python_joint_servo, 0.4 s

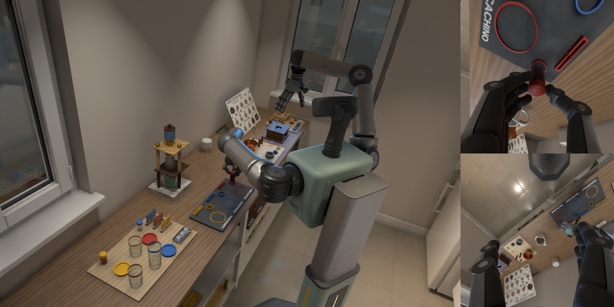R joints 156 11 -143 78 -84 68 38, 525 -195 562, 0 0 -100, 0 100 0, 126, tips 0 -75 145, 23 74 147, 0 74 147, -23 74 147. L joints 90 3 -116 53 -53 13 27, 696 5 97, 18 -19 -97, 51 86 -7, 25, tips 0 21 145, 23 -15 146, 0 -22 148, -23 -15 146. Torso joints 787. Base. Camera -645 906 1198, 72 -47 -52, -50 -86 9
right.servo_j([2.728, 0.184, -2.496, 1.370, -1.471, 1.182, 0.667])
right.gripper.move(0.126)
right.move_thumb(0.000, -0.075, 0.145)
right.move_index(0.023, 0.074, 0.147)
right.move_middle(0.000, 0.074, 0.147)
right.move_ring(-0.023, 0.074, 0.147)
left.servo_j([1.569, 0.058, -2.025, 0.929, -0.927, 0.224, 0.465])
left.gripper.move(0.025)
left.move_thumb(0.000, 0.021, 0.145)
left.move_index(0.023, -0.015, 0.146)
left.move_middle(0.000, -0.022, 0.148)
left.move_ring(-0.023, -0.015, 0.146)
torso.move(0.787)
base.move(0.000, 0.000, 0.000)

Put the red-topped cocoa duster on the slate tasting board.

left.servo_j([1.557, 0.035, -2.037, 0.903, -0.926, 0.215, 0.462])
left.gripper.move(0.010)
left.move_thumb(0.000, 0.016, 0.144)
left.move_index(0.023, -0.016, 0.146)
left.move_middle(0.000, -0.014, 0.146)
left.move_ring(-0.023, -0.016, 0.146)
